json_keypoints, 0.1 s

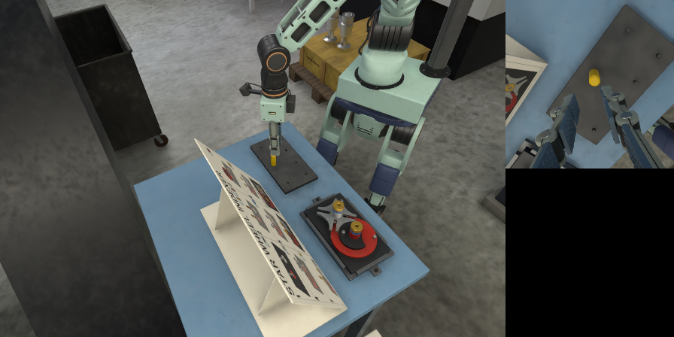R 418 -132 991, 1 1 -100, -90 -44 -1, 30. Base. Camera 961 246 1655, -49 -43 -76, -59 80 -7
{"arm": {"points": [417.5, -132.8, 1111.5, 440.8, -121.0, 991.7, 395.6, -143.0, 991.3]}, "base": [0.0, 0.0, 0.000]}

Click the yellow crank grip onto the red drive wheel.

{"arm": {"points": [414.2, -144.3, 1095.5, 436.1, -132.2, 975.4, 391.7, -155.8, 975.5]}, "base": [0.0, -0.1, 0.000]}
